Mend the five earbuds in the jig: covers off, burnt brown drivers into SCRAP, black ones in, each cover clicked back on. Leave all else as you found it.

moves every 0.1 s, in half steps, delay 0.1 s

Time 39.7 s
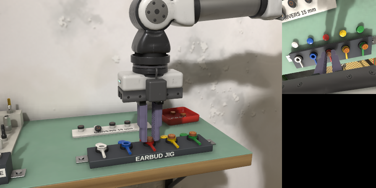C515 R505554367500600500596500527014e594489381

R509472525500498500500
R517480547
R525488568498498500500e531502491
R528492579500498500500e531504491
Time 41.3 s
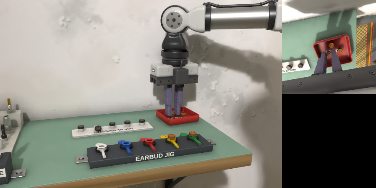C515 R521558411500600500594500533014e605498379

hold
R500500500
hold
R500500500500500500510
R500500500500500500505
hold
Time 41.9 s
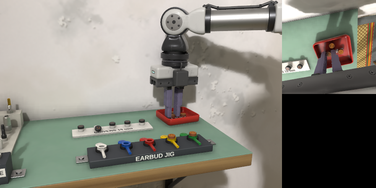C515 R521558411500600500594500533014e605498379

hold
hold
hold
hold
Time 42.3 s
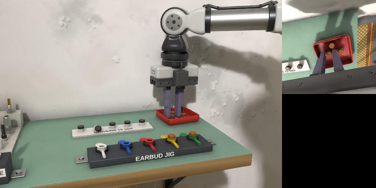C515 R521558411500600500594500533019e605498379

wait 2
R500484500500500500503
R499468496e497478497
R495460476500502500500
R493466451
R491476426500504500500
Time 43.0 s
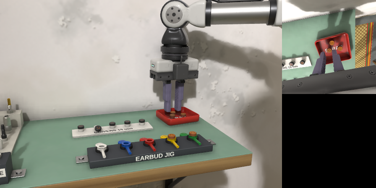C515 R520552408500600500595500532022e606493378

R490482411e511478490
R488488403498504500500e506478491
R486494402
R488500403498504500500
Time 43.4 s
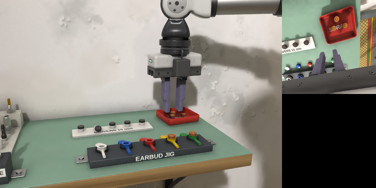C515 R518549391500600500595500530022e607490376

R490504405
R490508420498504500500
R492516440e489496504
R495524468e491502504
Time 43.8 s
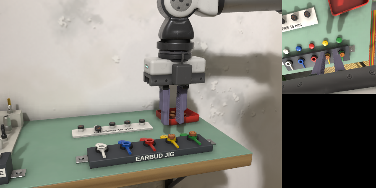C515 R516550373500600500596500528022e606488376

R499528487500500500500e497506503
R500520498
hold
hold
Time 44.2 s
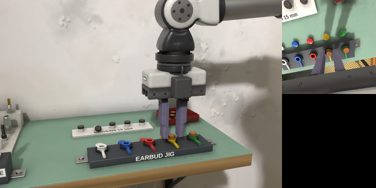C515 R516554370500600500596500528022e606489377

R500500502
hold
hold
R500500500500500500490
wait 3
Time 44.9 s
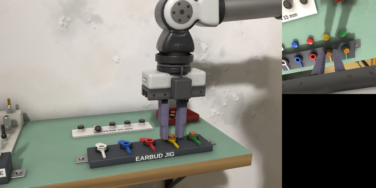C515 R516554370500600500596500528022e606490377

hold
R500500500500500500496
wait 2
R500486500
R501474504
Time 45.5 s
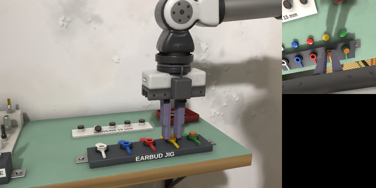C515 R516554370500600500596500528014e606489377

R509472525
R519480550500498500500
R527488574500496500500
R532492588e525506490
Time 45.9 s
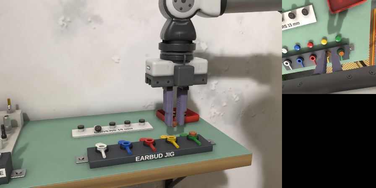C515 R519549379500600500596500529014e609489375

R535498595500498500500e523508491
R533502594502496500500e518510494
R533510592e511516498
R532516588502496499500e506516501
